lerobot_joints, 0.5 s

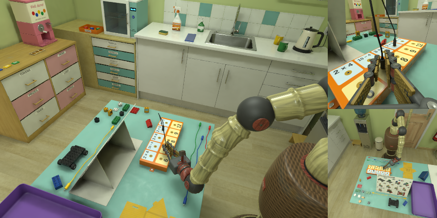R joints -18 44 61 63 -114 74 -12, 695 -34 69, 70 -69 -18, -70 -71 1, 12. Torso joints 258. Base. Camera 486 689 887, 25 -76 -60, -93 -36 6
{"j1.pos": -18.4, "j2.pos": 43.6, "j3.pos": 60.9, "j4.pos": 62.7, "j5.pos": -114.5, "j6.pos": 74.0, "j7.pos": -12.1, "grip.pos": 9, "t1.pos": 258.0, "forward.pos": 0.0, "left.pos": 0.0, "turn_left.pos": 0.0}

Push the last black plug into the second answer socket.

{"j1.pos": -18.3, "j2.pos": 42.3, "j3.pos": 61.1, "j4.pos": 63.8, "j5.pos": -114.4, "j6.pos": 73.1, "j7.pos": -12.1, "grip.pos": 18, "t1.pos": 257.9, "forward.pos": 0.0, "left.pos": 0.0, "turn_left.pos": 0.0}
